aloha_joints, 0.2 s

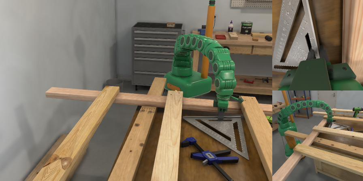R joints -41 21 -15 8 11 27 114, 434 710 888, 5 4 -100, -74 -67 -7, 19. Camera 1536 1514 1608, -52 -76 -39, -83 56 0
[-0.713, 0.371, -0.257, 0.131, 0.192, 0.465, 1.994, 0.20]

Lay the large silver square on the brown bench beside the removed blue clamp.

[-0.713, 0.370, -0.257, 0.133, 0.194, 0.464, 1.992, 0.14]
